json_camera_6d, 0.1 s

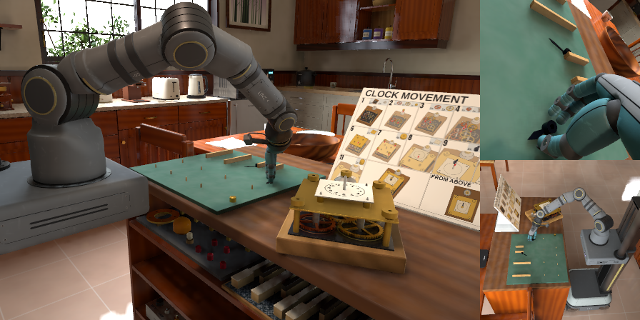R 86 47 981, -2 97 26, 6 -26 96, 24, tips 13 21 105, 20 57 106, 5 57 106. Base. Camera 323, 1 -97 -26
{"arm": {"position": [0.086, 0.047, 0.981], "rotation": [-0.998, -0.031, 0.053, 0.059, -0.260, 0.964], "gripper": 0.024, "thumb": [0.013, 0.021, 0.105], "index": [0.020, 0.057, 0.106], "middle": [0.005, 0.057, 0.106]}, "base": [0.000, 0.000, 0.000]}

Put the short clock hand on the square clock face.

{"arm": {"position": [0.086, 0.047, 0.981], "rotation": [-0.998, -0.031, 0.053, 0.059, -0.260, 0.964], "gripper": 0.018, "thumb": [0.013, 0.026, 0.105], "index": [0.020, 0.051, 0.106], "middle": [0.005, 0.051, 0.106]}, "base": [0.000, 0.000, 0.000]}
